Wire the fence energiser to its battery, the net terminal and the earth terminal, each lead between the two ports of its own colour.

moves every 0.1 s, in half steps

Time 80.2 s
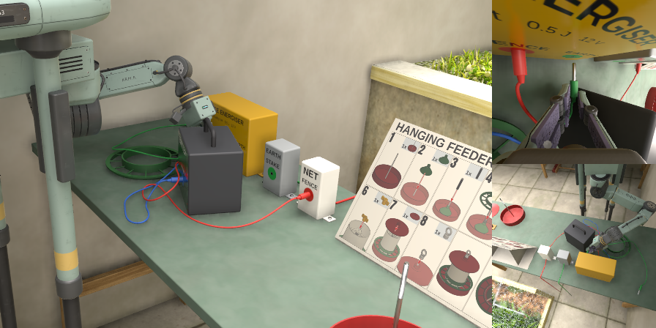C523 R487652618546582466551444434012e372625630

R503504503501498498500
R505508504503498497500
R507508504503498497500
R509504505e500498500
R510502506501498498500e503494503
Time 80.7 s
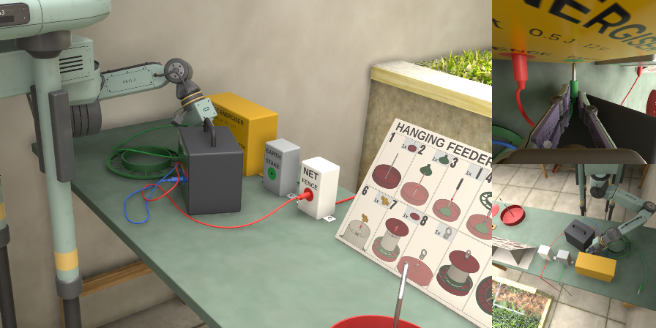C523 R489653619548582467551444434012e372626630

R511500509
R512500510501498498500
R514500512503498497500
R515500513504496495500
R518498513504496495500
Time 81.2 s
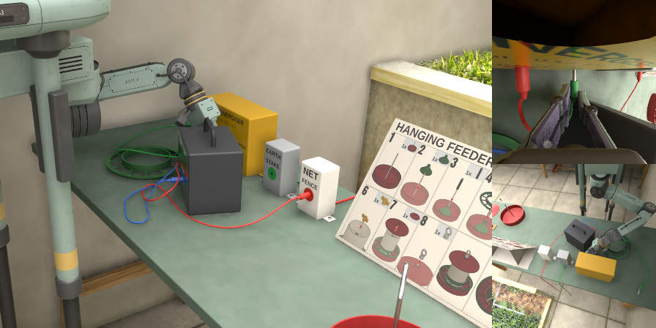C523 R491654621549581469551444434012e374626631

R521500515504496493500
R522502514504496493500
R524502515
R524506515
R524508515
